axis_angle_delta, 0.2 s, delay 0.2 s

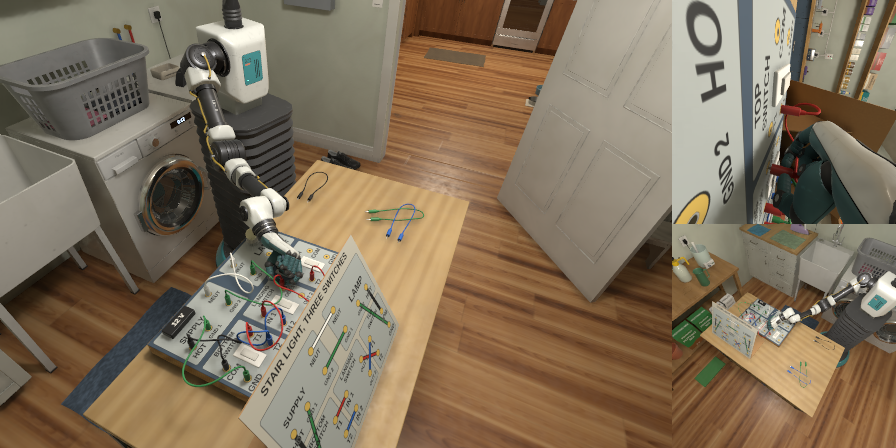R 711 -498 59, 46 -71 -53, 87 49 9, 1, tips 16 35 106, 19 57 109, 7 45 62, -10 43 56, -22 42 51. Base. Camera 1186 -884 830, -46 58 -67, 77 64 3

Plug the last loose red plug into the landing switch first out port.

position: -0.2 0.0 -1.4; rotation: 0.53 0.85 -0.08 0.6; gripper: 0.0; thumb: 0.5 2.0 -1.2; index: 0.4 -2.0 -1.5; middle: 0.0 -0.1 0.0; ring: 0.0 0.0 -0.1; little: 0.1 -0.1 -0.1
base: 0.0 0.0 0.0
